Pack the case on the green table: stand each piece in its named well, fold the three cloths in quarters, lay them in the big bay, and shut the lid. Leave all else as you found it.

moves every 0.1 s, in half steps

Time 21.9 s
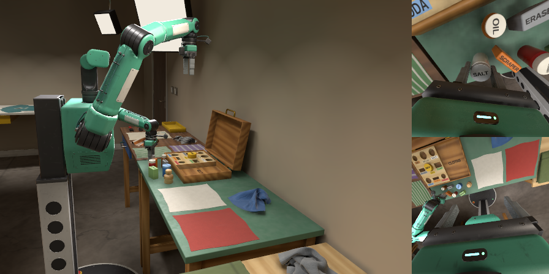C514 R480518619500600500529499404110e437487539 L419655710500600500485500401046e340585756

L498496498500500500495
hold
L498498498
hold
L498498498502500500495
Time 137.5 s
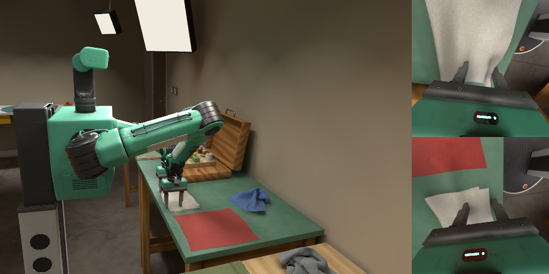C514 R468665569497600498408497462062e503550507 L456664611497600498408496462062e401606685

R493500496
R495500497500500500507 L500502498500500498507
R493502496
R495502497500500500507 L498500500500500500507
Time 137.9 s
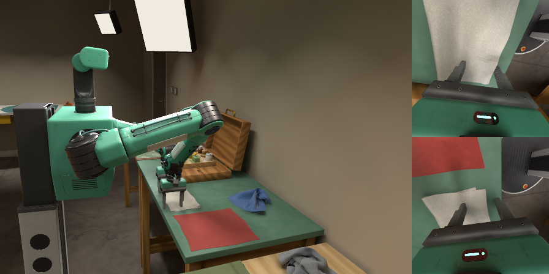C514 R467665569498600499408497462076e502550507 L456664611498600499408498462076e401606685

R493500494
hold
hold
R496500497
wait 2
R496488497 L498488498
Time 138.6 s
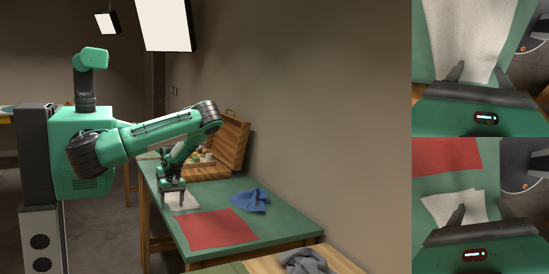C514 R467665569498600499408498462076e502549508 L456664611498600499408498462076e401606685

R496472497 L498474498
R502446492 L503450495
R509432484502500500460 L509434487500500500460
R528444463 L525442468
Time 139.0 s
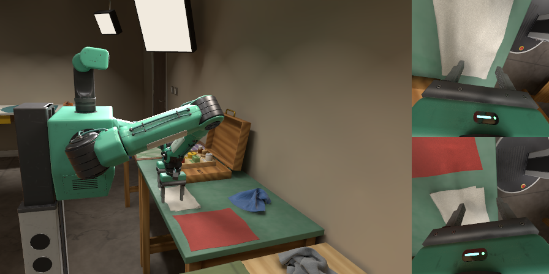C514 R467656567498600499408497462070e502543502 L457655610498600499408497462070e403603685

R547470442500502500500e511476427 L539464447
R559490430e512486423 L552484435500502498500
R560498428500502498500 L554496434
R556500428500502498500 L552500433502502500500
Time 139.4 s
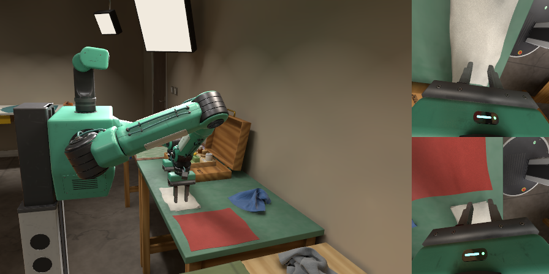C514 R479652554498600499407498463036e504539485 L468651598498600499407498463036e420606677

R555498430 L550498433
R558498428e512528400 L552498433500502498500
R560498428500502498500e513550388 L552500433
R558500428e505552395 L552500433500502498500
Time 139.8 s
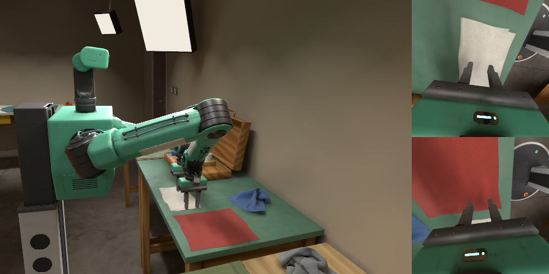C514 R492652540499600500407499464036e507544464 L479651584498600500407498464036e437608665

R558500428500502498500e496548399 L552500433
R557500430e489544402 L552498435500502498500
R557500430498502500500 L552498435
R557498430498502500500e481530423 L552498435498502498500
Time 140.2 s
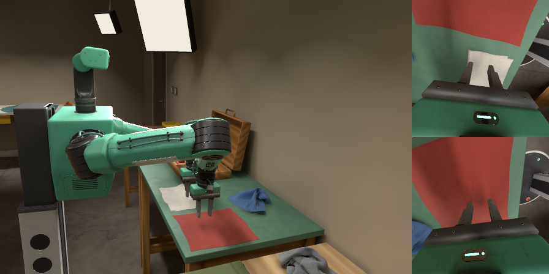C514 R505652524499600500406499465036e505552442 L491651570499600500406499465036e450609652

R559498430500502498500e477536422 L552500437498502498500
R557500430500502498500 L554502435
R554504434 L549506439500502498500
R541522451498502498500 L533524458
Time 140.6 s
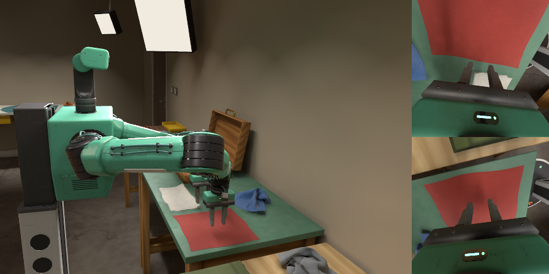C514 R518653510500600500406500466036e499558427 L503652556499600500406499466036e459609637

R522540472e500534488 L517540479e507512475
R508540491e505540495 L505540495e500512490
R502526498500500500500e504534499 L500524500
R498512500e504520503 L498512500
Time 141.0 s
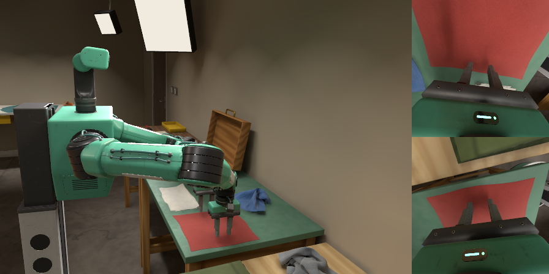C514 R522660506500600500406500467036e499565425 L506659553499600500406500466036e460611634

L498502500
hold
hold
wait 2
R497498504 L497498504
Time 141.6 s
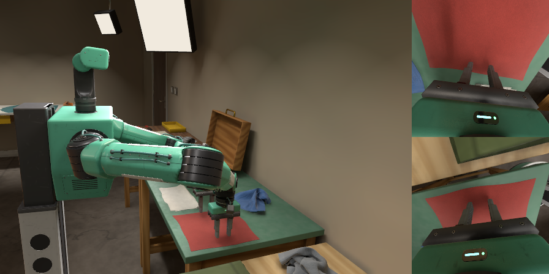C514 R522661506500600500406500467036e499565424 L506660553500600500406500467036e460612634

R495496505 L495496505
hold
hold
R498498502
hold
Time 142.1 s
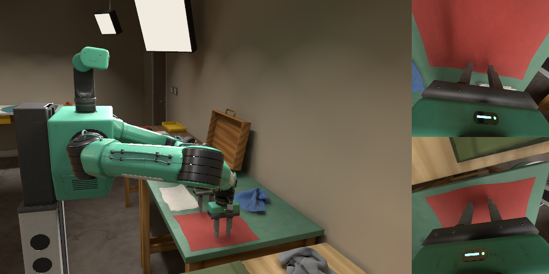C514 R521661506500600500406500467036e499565425 L505660554500600500406500467036e460611634

R500502502 L498504502
R502514502 L496514501
R502524502 L496522501
R502524500 L496524501
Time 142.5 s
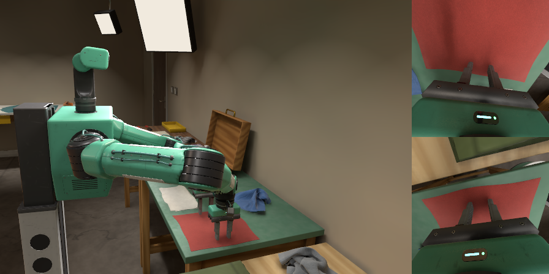C514 R522664507500600500406500467036e500567426 L505663554500600500406500466036e459613634

R502518500 L496518499
R498510502 L496510499
R496508501 L498508500
L498506502
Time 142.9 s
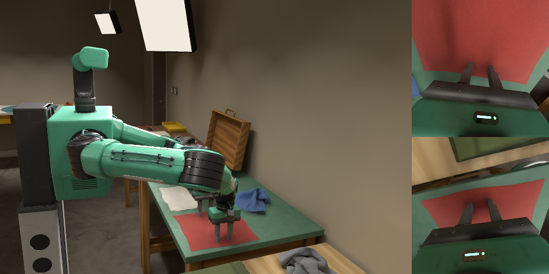C514 R522666507500600500406500467036e500568426 L505665554500600500406500466036e459614634

R498506502500500500492 L498506502500500500492
R498504502
hold
L498504502
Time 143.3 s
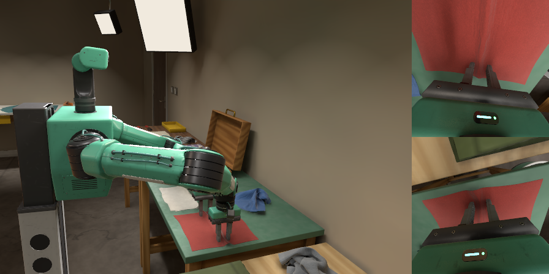C514 R522666507500600500406500466028e501568426 L505665554500600500406500466028e459614634

R498504502500500500494 L498504502500500500493
hold
R496502499
hold
R498504502500500500493 L496502501500500500493
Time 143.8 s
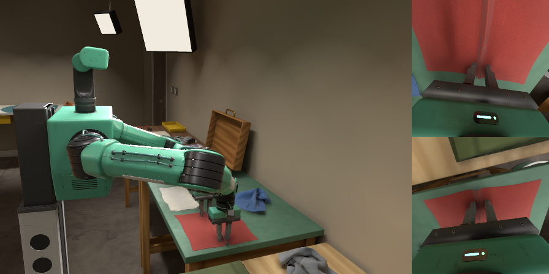C514 R522666507500600500406500466016e500568426 L505665554500600500406501466015e459614634

hold
L498504502
hold
R498502500500500500494 L498504502500500502495
hold
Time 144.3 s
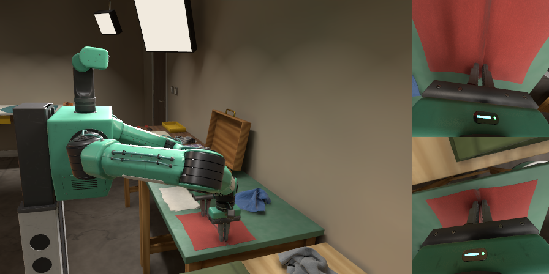C514 R522666507500600500406500466009e500568426 L505665554500600500406500466010e459614634

R498504500
hold
R496504499498500500495 L498504502500500500495
L498504502500500500495
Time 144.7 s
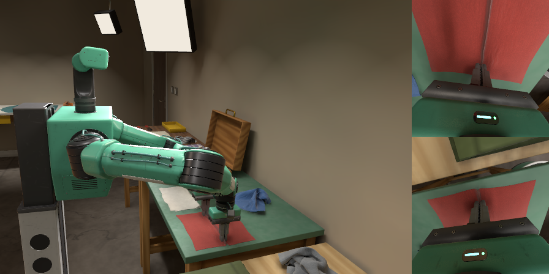C514 R522666507500600500406500466003e500568426 L505665554500600500406500466003e459614634

hold
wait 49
R498500502 L498500502
R498492502 L498492502
R500476502 L500478502
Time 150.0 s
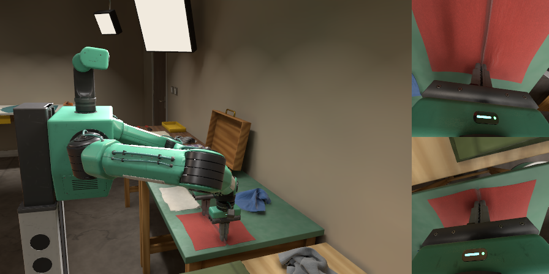C514 R523665507500600500406500466002e500568426 L505664554500600500406500466003e459614634

R500462502 L500462502
R502452502 L502450502
R504446503 L505446503
R509444506 L509446504
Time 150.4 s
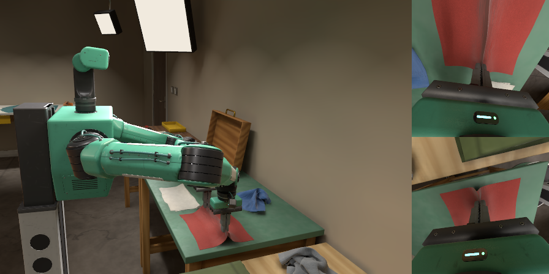C514 R524655507500600500406500466002e499564424 L506654554500600501406500466003e461610634

R513446507 L513446507
R515450507e500476508 L515448507
R519448508 L517448508
R519450508 L519450508
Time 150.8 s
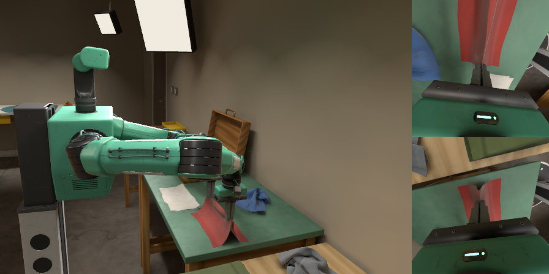C514 R528644509500600500406500466002e498559425 L510643555500600500406500466003e463604634

R519450508 L519452508
R517454508 L519454508e508468500
R515462507 L515460507e510458500
R509474506 L509472506e508462502
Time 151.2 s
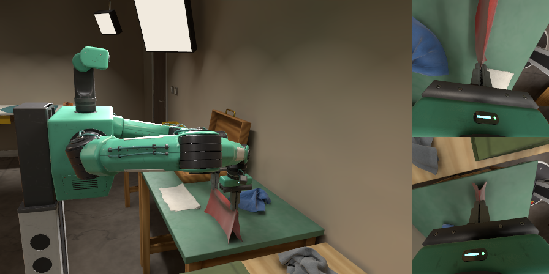C514 R532635510500600500406500466002e498555426 L514634557500600501406500467003e465596633

R503482505 L505482503e503472505
Le502486502
R500496502
hold
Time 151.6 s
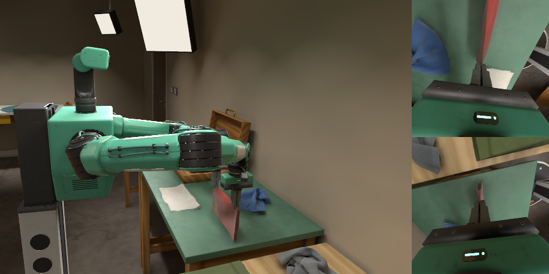C514 R532634510500600500406500466002e498555426 L515633557500600501406500467003e466592634

hold
hold
hold
hold
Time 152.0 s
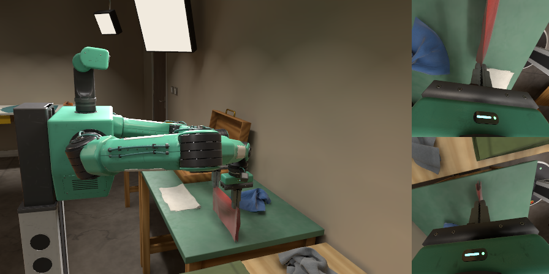C514 R532634510500600500406500466002e498555426 L515633557500600501406500467003e466592634

hold
hold
hold
hold
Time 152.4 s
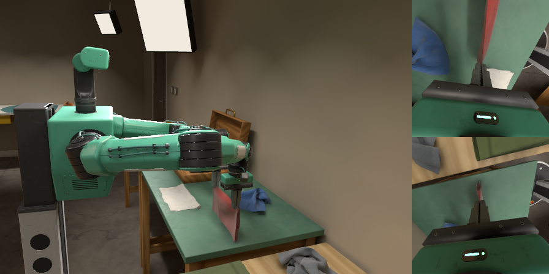C514 R532634510500600500406500466002e498555426 L515633557500600501406500467003e466592634

hold
hold
R496498501
R492500498 L492500500498500498500
R486504497502500498500 L486504499
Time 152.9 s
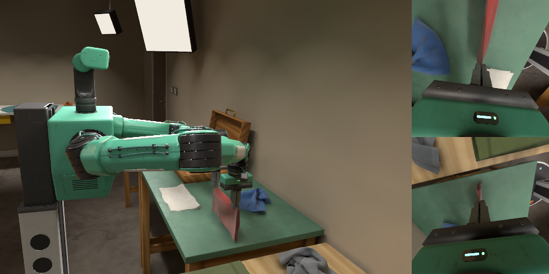C514 R532634510500600500406500466002e498555426 L514633557501600500406501467003e465593634

R476510495503500496500 L476512495501500496500
R469516492501500494500 L469516490503500495500
R466520489501500494500 L464520488503500495500
R464522488501500494500e491502484 L463522490501500494500
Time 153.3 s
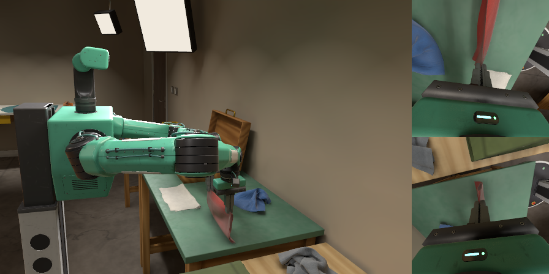C514 R525638508504600501406504466002e496557422 L508637555504600502406505467003e464595635

R463524490502500492500e491502484 L465524491502500492500
R467522493504500491500 L467524491502500490500
R467526491504500491500 L467528491504500491500
R467526489504500491500 L467528491504500491500
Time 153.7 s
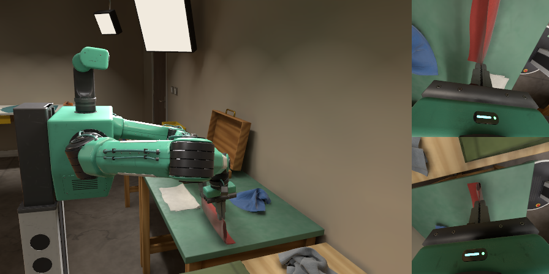C514 R519644505511599504406511467002e494558417 L502643552511599504406512467003e463599636

R467528491502500488500 L467526489504500491500
R467528491502500488500 L467528491504500489500
R469526492504500491500 L469528492502500488500
R469526492504500491500 L469528492502500490500
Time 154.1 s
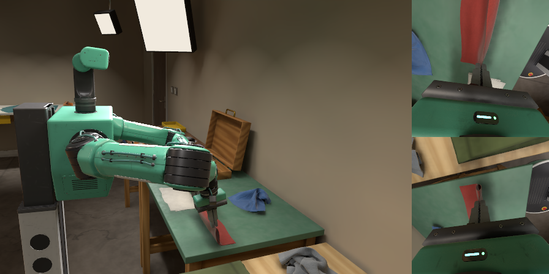C514 R513649503518598506407519467002e492562414 L496649550518598506408519467003e462602636

R469528492504500489500 L469526490504500491500
R469528492502500488500 L467526489504500489500
R469526490502500488500 L469526492504500489500
R467526489504500489500e488540481 L469526492504500491500
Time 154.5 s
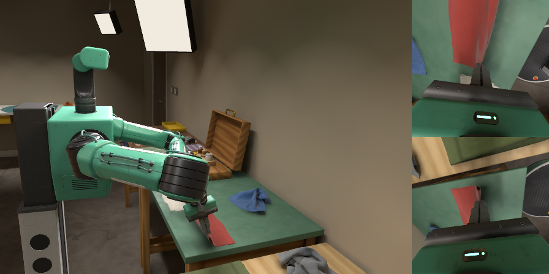C514 R506656501527596509410528467002e490566410 L489655548526596510410528468003e462606634

R467526491504500489500e488544481 L467528491504500491500
R467526489504502491500 L466526489502500488500
R469522492502500490500 L469522492502500490500
R473516494502500492500 L475516495504500493500
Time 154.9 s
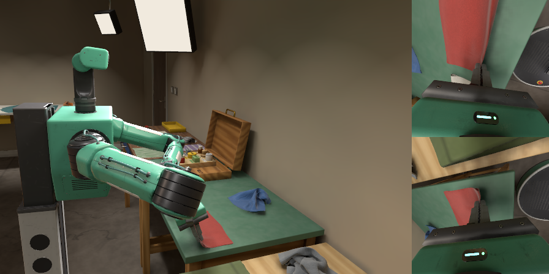C514 R500662499533594512412535469002e488574407 L483661546533594512412535468003e462609632

R480512496 L480512496
R489506496500500498500 L486508497500500498500
R492502498500500498500
hold
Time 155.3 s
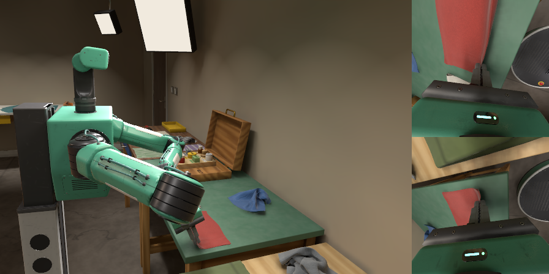C514 R498664498535593512412537469002e487576406 L481663545535593512412537469003e462611631

hold
hold
R496498501500500500510 L496498499500500498510
R492496500500500500520 L492496498500500500520
R486494497497500504500 L484494497499500504500
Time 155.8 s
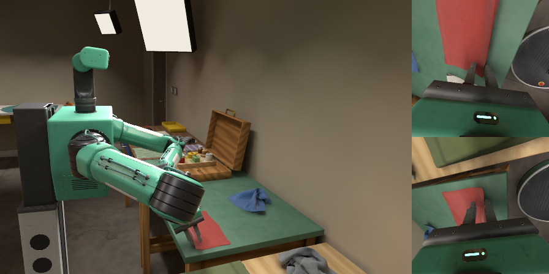C514 R497663498535593512412537469022e487576406 L480662545535593513413537469023e462611630

R482490496496500507508 L480492496496500507508e500498500
R480488496495500513500 L479488494495500513500e502494502
R479486494494500517506 L481484494494500517506e499498504
R483480494494500521500 L485478495492500521500
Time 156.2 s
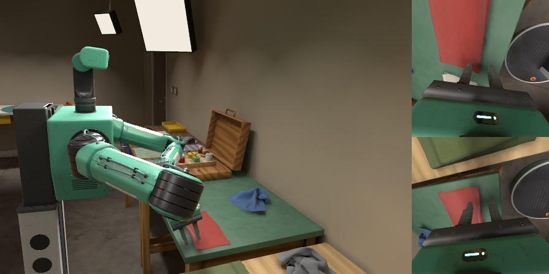C514 R494662497528596510410530468036e486574405 L477661544528595510410530468037e462611630

R488472498491500523500 L488472498491500523500
R496462501491500525500 L494464501491500523500
R499456504493498523508e506464511 L499458504491498523508
R498462508494490517500 L500464512492490517500
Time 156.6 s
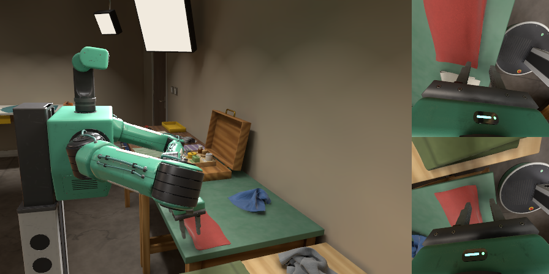C514 R492655496511599504406512467044e487568407 L475654543512599504407512466044e461610633

R495472513496480509500 L496474518496482509500e498480522
R496476518496474507500 L493476525496474507500e498464528
R498476518494470507500 L492476529496470507500e494470531
R500482520495468505500 L493480533496468507500
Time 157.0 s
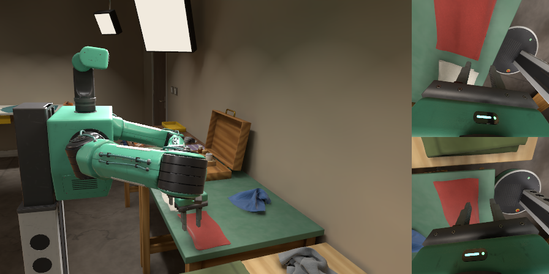C514 R492649499502600501413502450044e490563411 L475648548502600501413503450045e460604638

R501488523497468504500 L495486536497466504500
R502494521500468502500 L496494538500466502500
R504496521500466502500 L496498540500468500500
R504498521500466500500 L496500540500468500500
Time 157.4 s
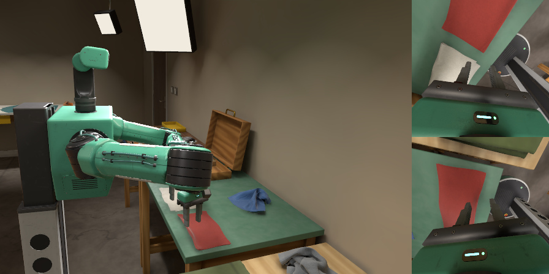C514 R493647503500600500428500430044e493562415 L474646556500600500428500430045e456605645

R505500524500466500500 L496502542500466500500
R505500524500468500500 L496502542500466500500
R505500524500468500500 L496502542500468500500
R505502524500468500500e517494528 L497502542500468500500
